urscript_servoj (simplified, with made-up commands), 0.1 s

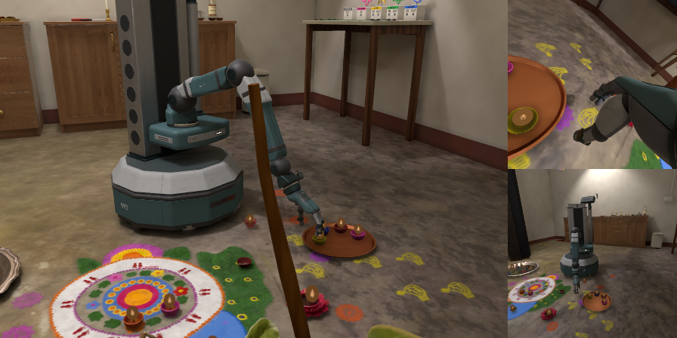R joints -1 62 93 -13 13, 680 29 123, 2 13 -99, 99 -16 0, 68, tips 15 5 124, 21 88 125, 4 89 125. Torso joints 25. Base. Camera 1453 -1146 815, -63 71 -32, 75 66 0
servoj([-0.0109, 1.0868, 1.6220, -0.2272, 0.2208])
rq_move(73)
set_thumb([0.015, 0.005, 0.124])
set_index([0.021, 0.088, 0.125])
set_middle([0.004, 0.089, 0.125])
set_torso([0.025])
set_base([0.000, 0.000, 0.0000])

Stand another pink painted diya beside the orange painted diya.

servoj([-0.1161, 1.1209, 1.5247, -0.1593, 0.1572])
set_thumb([0.016, 0.005, 0.124])
set_middle([0.004, 0.088, 0.125])
